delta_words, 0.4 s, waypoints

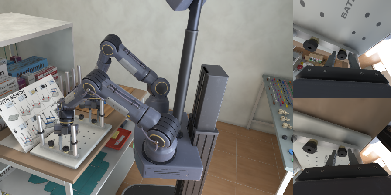R -254 833 1210, 3 92 -40, 100 0 8, 36. L -346 834 946, 3 91 -40, 100 1 8, 40. Base. Camera 1618, 4 47 88, 100 -8 0

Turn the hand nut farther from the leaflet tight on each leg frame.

R left 2 down 1 near 1 ccw 53 L left 1 down 1 near 1 ccw 53 close 3 B500500500
